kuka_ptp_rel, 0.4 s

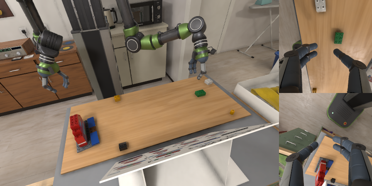R joints -32 -21 136 -41 -104 -112, 318 -153 139, 0 0 -100, -65 76 0, 37, tips 0 -28 146, 12 27 146, -12 27 146. L joints 61 5 107 32 -88 130, 346 580 118, -1 -1 -100, 100 9 -1, 41, tips 0 30 145, 12 -29 146, -12 -29 146. Torso joints 728. Camera 941 230 547, -76 4 -64, 13 99 -9

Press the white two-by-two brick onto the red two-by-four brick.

R: GRIP(37.3)
L: PTP_REL {A1 6.31, A2 7.20, A3 -14.65, A4 0.00, A5 6.53, A6 -3.22}
L: GRIP(41.0)
